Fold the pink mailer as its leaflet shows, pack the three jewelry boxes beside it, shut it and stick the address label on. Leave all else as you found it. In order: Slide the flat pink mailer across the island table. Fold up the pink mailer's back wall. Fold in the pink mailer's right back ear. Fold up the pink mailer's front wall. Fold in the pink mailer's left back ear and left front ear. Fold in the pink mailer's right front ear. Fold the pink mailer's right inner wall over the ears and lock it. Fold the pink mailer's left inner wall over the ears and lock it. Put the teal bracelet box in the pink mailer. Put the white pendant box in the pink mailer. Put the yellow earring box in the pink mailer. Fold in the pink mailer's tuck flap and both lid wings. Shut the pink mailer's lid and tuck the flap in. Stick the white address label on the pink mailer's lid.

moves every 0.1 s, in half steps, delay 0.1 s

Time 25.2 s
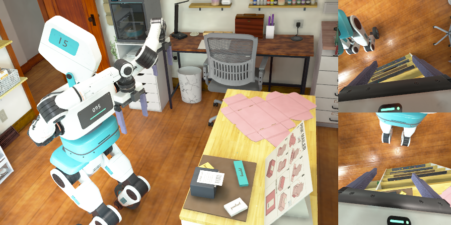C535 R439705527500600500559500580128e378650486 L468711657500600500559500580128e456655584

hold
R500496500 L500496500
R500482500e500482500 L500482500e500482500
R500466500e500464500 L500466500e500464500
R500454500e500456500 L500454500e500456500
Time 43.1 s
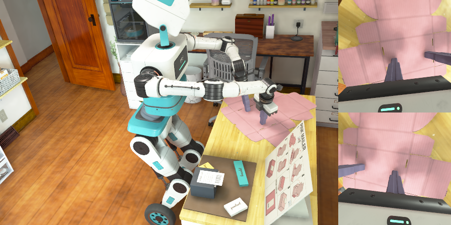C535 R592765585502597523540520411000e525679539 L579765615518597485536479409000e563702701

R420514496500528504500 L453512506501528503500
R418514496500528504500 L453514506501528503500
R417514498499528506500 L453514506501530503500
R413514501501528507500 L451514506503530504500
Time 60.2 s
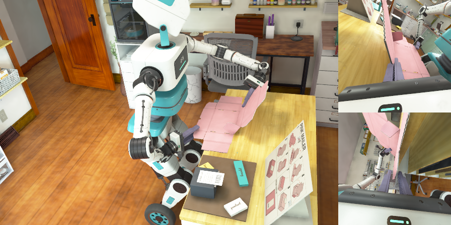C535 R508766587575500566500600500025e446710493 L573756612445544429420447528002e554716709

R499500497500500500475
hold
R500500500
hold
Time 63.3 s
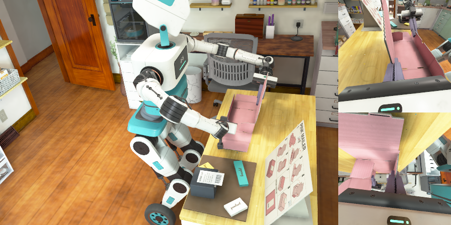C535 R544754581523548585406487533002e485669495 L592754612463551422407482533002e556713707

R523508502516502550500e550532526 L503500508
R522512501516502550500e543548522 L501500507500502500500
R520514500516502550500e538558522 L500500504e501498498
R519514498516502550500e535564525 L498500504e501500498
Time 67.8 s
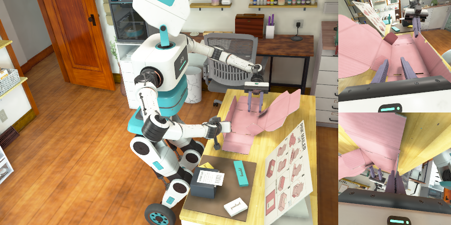C535 R543754578538548579408517534002e465682488 L585758603475542413404500527045e548720713

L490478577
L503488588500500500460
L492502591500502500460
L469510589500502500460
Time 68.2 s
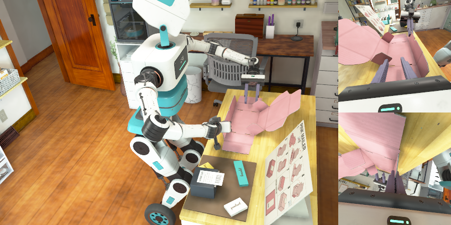C535 R543754578538548579407517534002e465683488 L583754620476543413404500526045e543716725

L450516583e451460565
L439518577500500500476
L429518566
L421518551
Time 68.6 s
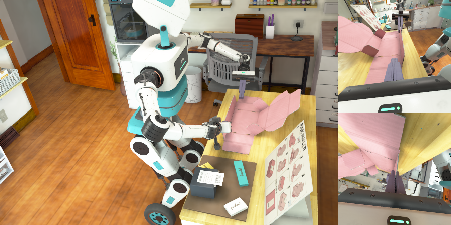C535 R543754578538548579407517534002e465683488 L572758638476543413404500526000e532707739

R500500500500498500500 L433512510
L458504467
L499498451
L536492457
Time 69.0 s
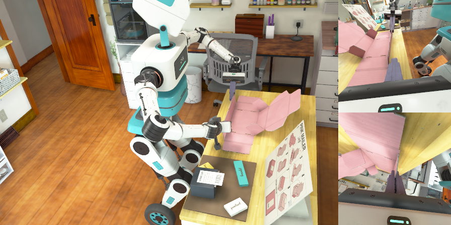C535 R543754578537548579407517533002e465683488 L560760637476543413404500527000e526700745

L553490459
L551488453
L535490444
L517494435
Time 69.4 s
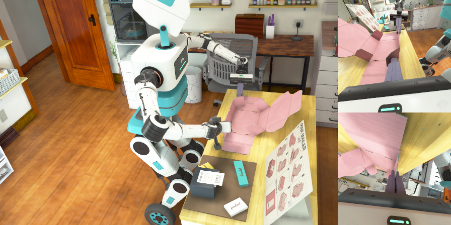C535 R544754578538548579408518534002e465683488 L570757628475543413404500527000e533709737

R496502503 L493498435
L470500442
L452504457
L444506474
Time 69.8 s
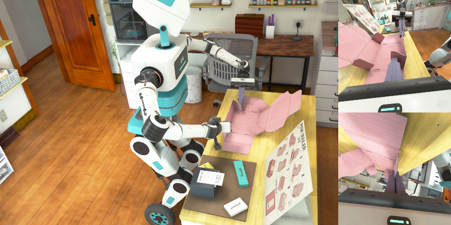C535 R543754578538548579407518533002e465683488 L567757615476543413404500527000e537715731

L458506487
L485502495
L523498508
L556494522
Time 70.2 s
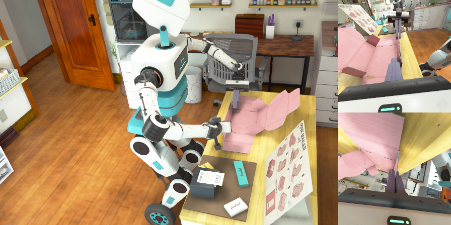C535 R543754578537548580407517532002e465683488 L561758612476543413404500527000e535715732

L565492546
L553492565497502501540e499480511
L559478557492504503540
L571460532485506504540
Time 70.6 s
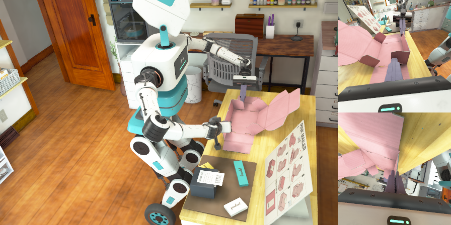C535 R543754578537548580407517533002e465683488 L573756623475541413404500528000e537713732

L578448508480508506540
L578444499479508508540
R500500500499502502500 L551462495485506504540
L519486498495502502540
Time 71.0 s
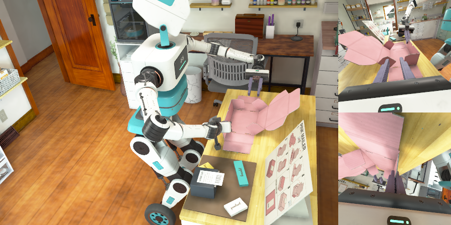C535 R543754578537548580407517533002e465683488 L590745625468527409406500533049e544716723

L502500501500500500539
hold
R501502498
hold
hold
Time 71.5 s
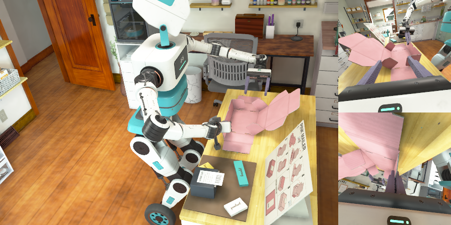C535 R543754578537548579407517533002e465683488 L591744625467526409406500534095e546716720

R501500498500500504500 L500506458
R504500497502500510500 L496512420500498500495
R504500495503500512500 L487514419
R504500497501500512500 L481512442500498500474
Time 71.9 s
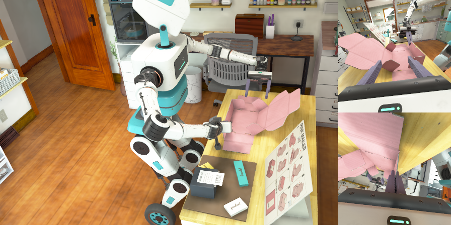C535 R543754578536548580407515533002e466682488 L590745619467526409406500534095e548719716

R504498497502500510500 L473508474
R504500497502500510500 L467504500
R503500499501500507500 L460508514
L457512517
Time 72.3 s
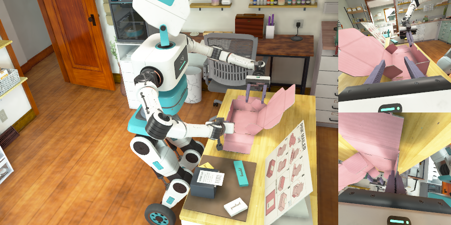C535 R544754577531549581406506533002e469681488 L585746609469525408405501532070e546721716

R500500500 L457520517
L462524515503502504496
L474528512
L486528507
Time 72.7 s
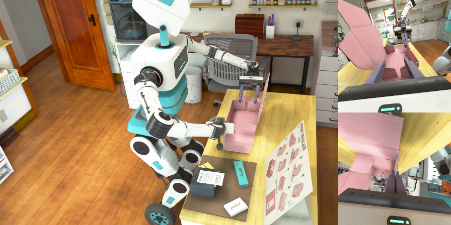C535 R544754577531550581406505533002e470681489 L576748612469525408405501533068e541721722

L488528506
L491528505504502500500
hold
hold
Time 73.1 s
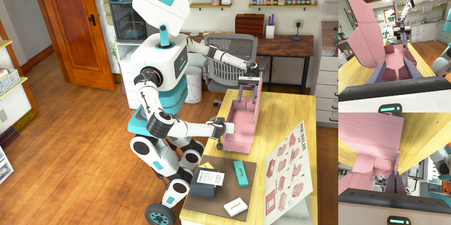C535 R544754577531550581406504533002e470680489 L576748612469524408405500532064e540721723

hold
hold
R501498498503500499518
hold
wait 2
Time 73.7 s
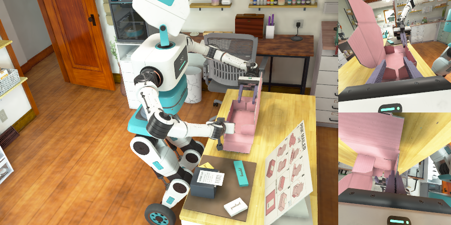C535 R544754577531549581406504533007e470681489 L576748612469524408405500532063e540721723

R500500500
hold
R499492493493500501500
R494474480480500506500e489452499
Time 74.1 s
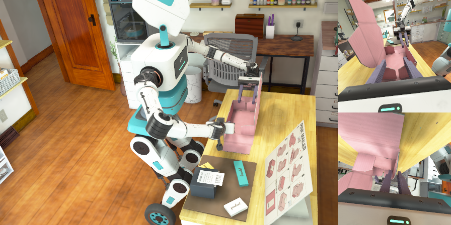C535 R544754577531549582406504533020e469681488 L576748612469524408405500532063e541721723

R489466473468502507480e482430500
R482470472466502506500e484424506
R475486473465502503500e485430508
R464508474465504503500e483444508
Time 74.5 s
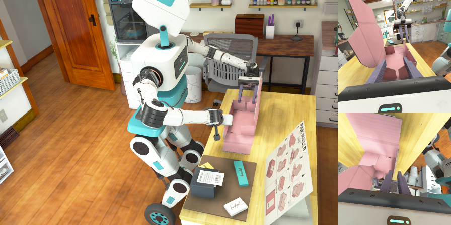C535 R541747572530565570406508533020e466668489 L576748612469524408405501532063e541721723

R472530476473504501500e493474506
R492552479485502499500e504514495
R517554477493500501500e518542495 L491526505
R542536476e522544495
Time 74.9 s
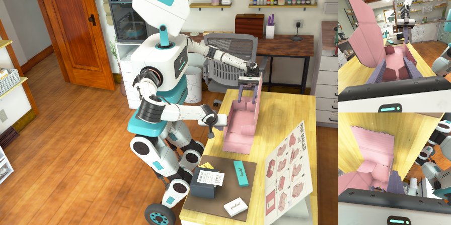C535 R536755566531578555407514533000e464663489 L576748612469524408405501532063e541721723

R558518485e531538499
R567508499e542530504
R565504517e552520511
R557500538
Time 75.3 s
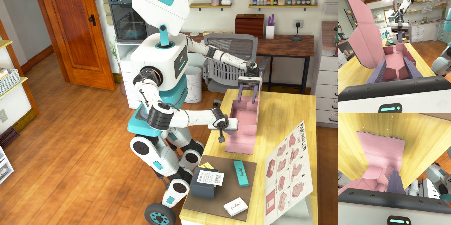C535 R549758564530578555406513532000e471671489 L575749612469524408405501532063e540721723

R539500554
R517498563
R494500564
R474502556e527480517
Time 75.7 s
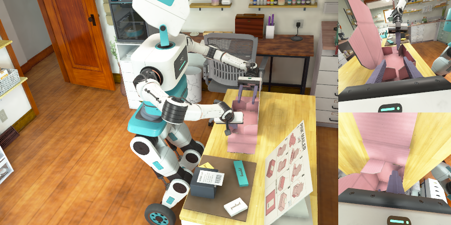C535 R555758576530578554406514532000e485670494 L575749612468524408405501533063e540721723

R472500540e512494508
R483502521e504502502
R507502490
R528504456
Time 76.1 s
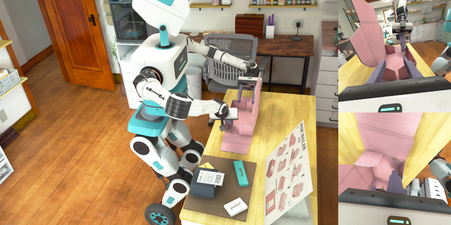C535 R551758583531578554406514532000e488668497 L575749613468524408406500533064e540721723

R529502430
R506500417
R490500422496494494500
R486500440491486487500
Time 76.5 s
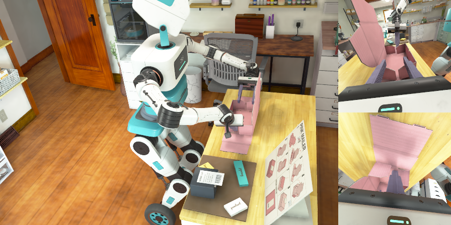C535 R554758568531578555406514532000e480673492 L575749613468524408406501533064e540721723

R487498456483476479500
R491498463479470475500
R492498461477466469500
R490496460475462468500
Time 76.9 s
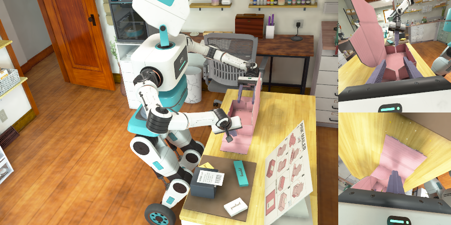C535 R551758558534579551406533511000e470675489 L575749613468524408406501533064e540721723

R489496462474460466500
R493496463474460466500
R493498463474460466500
R493498463474460466500
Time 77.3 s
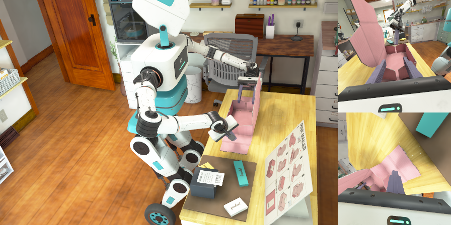C535 R549757550540579546420555476000e460677487 L575749613468524408406501533064e540721723

R490498464474460466500
R491496463474460466500
R493496463474460466500
R493500463474460466500
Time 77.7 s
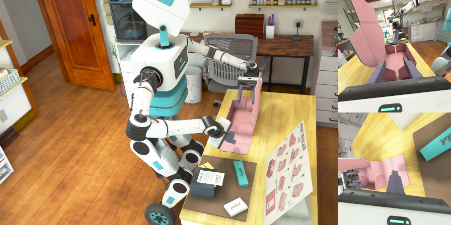C535 R547756541547576544449565443000e450679487 L575749613468524408406501533064e540721723

R493502463474460466500
R491502463474460466500
R491514467475464468500 L497524507
R495538473482470474500 L498524513
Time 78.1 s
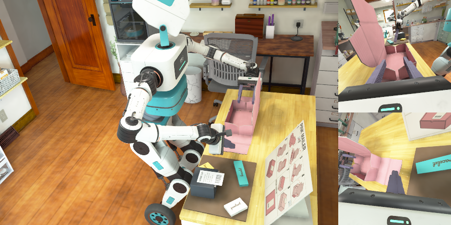C535 R545756533553572545486560421000e441681487 L575749613468524408406501533064e540721723

R497542483488480483500 L501524516
R499522493493492492500 L500524518
L500524518
L500522518
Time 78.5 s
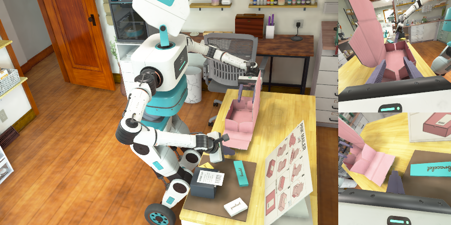C535 R544762530556569546501554416000e440683487 L576749615468524408406501533065e540721724

L499522515
hold
hold
hold
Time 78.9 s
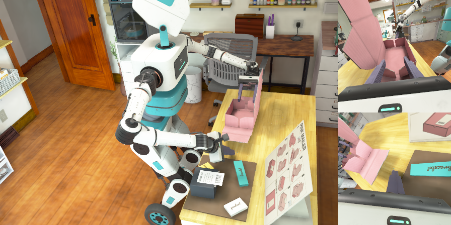C535 R544762530556570546501554416000e440683487 L576749616468524408406501533067e540721724

hold
hold
R504502502
hold
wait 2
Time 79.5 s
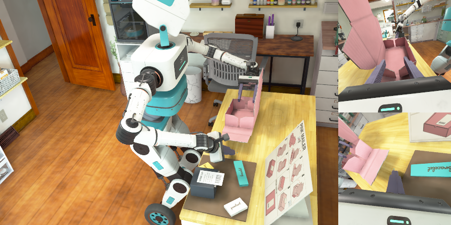C535 R544762531556570546501554416000e440683487 L576749616468524408406501533066e540721724

R502486519
R503472537500502500500
R504466539
R503464532502502501500
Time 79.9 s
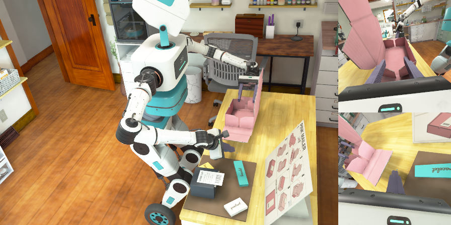C535 R544759534556570545501554416000e440682487 L576749616468524408406501533067e540720724

R503460521
R504458515503500499500
R508456517504498497500
R509458522505496498500 L495520502
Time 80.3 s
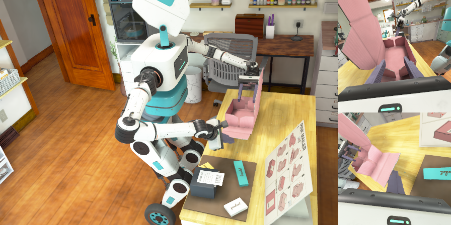C535 R545750539556569545500555416000e439681488 L577749616468524408406501533067e540720724

R514468535e518490495 L493520497
R518480546504498500500e533486496 L490520489e501500498
R521498554500500500500 L489520486
R522512557497502501540 L489522486
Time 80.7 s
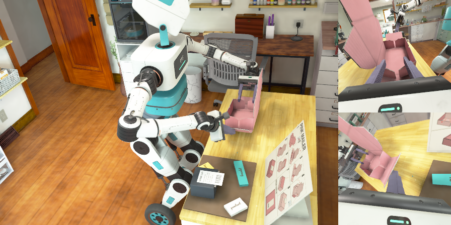C535 R547743547556567549502557418000e442679487 L576749615468524408406501533064e540720724

R514512560500500500540 L491524491
R504510557505496498540
R502510556507496499540
R505512555503498499540
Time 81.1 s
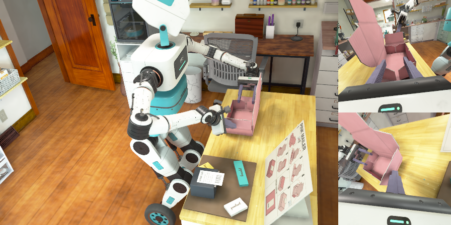C535 R550745559556567549503558418007e452678487 L575749613468524408406501533064e540720723

R511514552496500503519
R517516543491504505500
R520518538483510508500e582504514
R522516533475514510494e598494522
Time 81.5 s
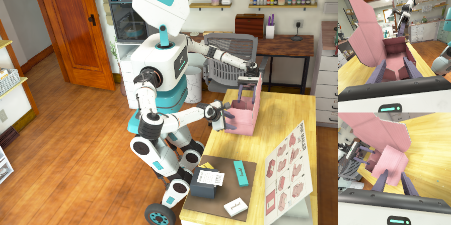C535 R552748569556568547501556417047e463680487 L575749613468524408406501533063e541721723

R521518521465520514500 L496524503
R516520508457524515485
R512522497455526516500
R507522490455526516477
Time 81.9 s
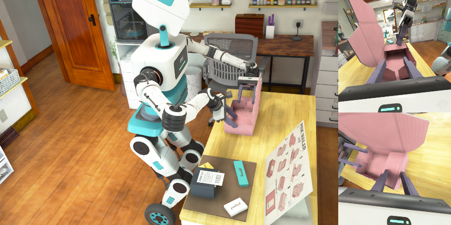C535 R555751574554582521485534407046e487678495 L575749613468524408406501533063e541721723

R505520494463520513500e593482570
R503520495475514510500e559488552
R503518495488506506500
R502514496498502504497
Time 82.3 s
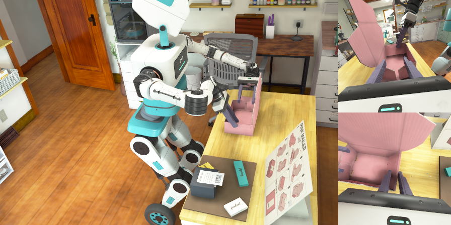C535 R556753572547588488467505406025e507673510 L575749613468524408406501533064e541721723

hold
hold
R503518504495500497511
R506526507490502493500
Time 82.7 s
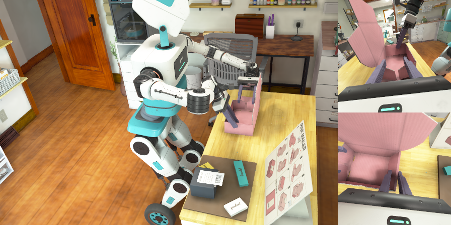C535 R556754572546588486466503406023e508674511 L575749613468524408406501533064e541721723

R506532507492502489500
R504532506495498487500
R501526503496498489500
R499514497497500492465
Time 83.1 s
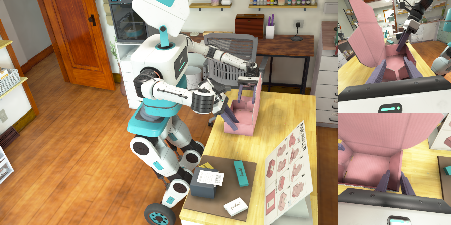C535 R556759573553582480466500406035e513678516 L575749613468524408406501533064e541721723

R496512489
R495510482502500505500
R496506489508496511500
R497504492509496513500
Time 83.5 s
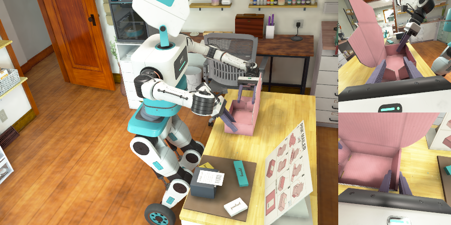C535 R556760571556580480465501406022e512679515 L575749613468524408406501533064e541721723

R499504493510494516500e476480475
R498504495509494518500
R497504496506496520500
R499506497501500525500
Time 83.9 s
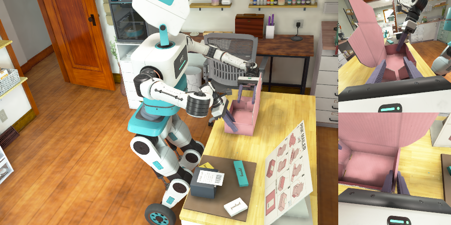C535 R556760570549586488467506406013e507676509 L575749613468524408406501533064e540720723

R500506500501502527500
R500506500501502525500
hold
R504504502504498506500
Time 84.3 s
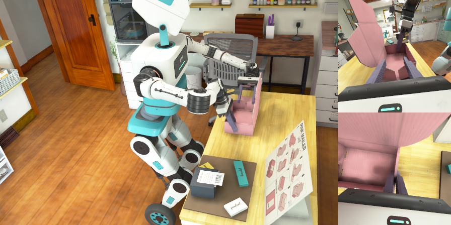C535 R555760570533593487465500406008e509674511 L575749613468524408406501533064e540720723

R504504502
hold
R504504502503500504505
R503508504504498502500
R503514504506498501500
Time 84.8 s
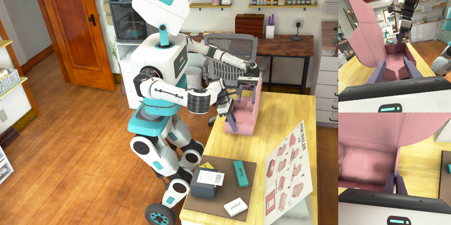C535 R555760570532594488465500406007e509674511 L575749613468524408406501533064e540720723

R503520504507496499500
R503524504508496497500
R503528504510496498500
R502530505510494498505
